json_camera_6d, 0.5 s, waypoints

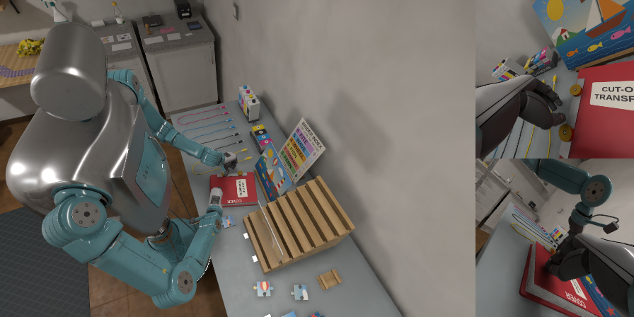R -92 171 1094, 7 10 99, 13 -99 9, 0, tips 16 47 122, 24 52 126, 7 51 126. L -39 50 1174, -1 59 80, -61 64 -47, 15, tips 15 -32 124, 24 -61 125, 6 -62 125. Base. Camera 1020, 1 -59 -80
{"right": {"position": [-0.092, 0.171, 1.094], "rotation": [-0.989, -0.121, 0.082, 0.128, -0.988, 0.091], "gripper": 0.000, "thumb": [0.016, 0.047, 0.122], "index": [0.024, 0.052, 0.126], "middle": [0.007, 0.051, 0.126]}, "left": {"position": [-0.039, 0.050, 1.174], "rotation": [0.792, 0.494, -0.358, -0.610, 0.635, -0.473], "gripper": 0.015, "thumb": [0.015, -0.032, 0.124], "index": [0.024, -0.061, 0.125], "middle": [0.006, -0.062, 0.125]}, "base": [0.000, 0.000, 0.000]}

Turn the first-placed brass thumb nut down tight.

{"right": {"position": [-0.092, 0.172, 1.094], "rotation": [-0.989, -0.121, 0.082, 0.129, -0.987, 0.094], "gripper": 0.000, "thumb": [0.015, 0.044, 0.123], "index": [0.024, 0.049, 0.125], "middle": [0.006, 0.049, 0.124]}, "left": {"position": [-0.029, 0.038, 1.150], "rotation": [0.792, 0.494, -0.358, -0.610, 0.635, -0.474], "gripper": 0.046, "thumb": [0.015, -0.016, 0.124], "index": [0.024, -0.076, 0.125], "middle": [0.006, -0.076, 0.125]}, "base": [0.000, 0.000, 0.000]}
